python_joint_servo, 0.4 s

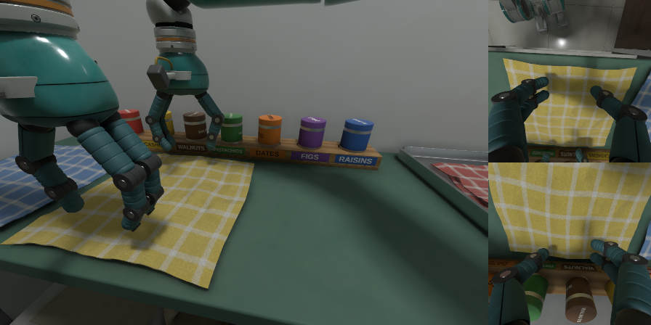R joints 104 17 -67 63 -100 91 163, 536 82 53, 1 1 -100, 11 99 1, 63, tips 0 -41 146, 12 39 146, -12 40 147. L joints 120 64 -103 133 90 -64 -12, 356 133 54, 0 -1 -100, 24 97 -1, 63, tips 0 41 146, 12 -39 147, -12 -40 147. Torso joints 420. Base. Head -3 27. Camera 193 -5 182, 89 -5 -45, -5 -100 0
right.servo_j([1.815, 0.300, -1.178, 1.102, -1.750, 1.591, 2.843])
right.gripper.move(0.063)
right.move_thumb(0.000, -0.041, 0.146)
right.move_index(0.012, 0.039, 0.146)
right.move_middle(-0.012, 0.040, 0.147)
left.servo_j([2.096, 1.122, -1.805, 2.323, 1.565, -1.118, -0.211])
left.gripper.move(0.063)
left.move_thumb(0.000, 0.041, 0.146)
left.move_index(0.012, -0.039, 0.147)
left.move_middle(-0.012, -0.040, 0.147)
torso.move(0.420)
base.move(0.000, 0.000, 0.000)
head.move(-0.052, 0.470)

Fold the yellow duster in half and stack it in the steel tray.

right.servo_j([1.784, 0.281, -1.201, 1.072, -1.775, 1.558, 2.857])
right.gripper.move(0.064)
right.move_index(0.012, 0.040, 0.147)
left.servo_j([2.042, 1.087, -1.825, 2.301, 1.492, -1.094, -0.186])
left.gripper.move(0.064)
left.move_index(0.012, -0.040, 0.147)
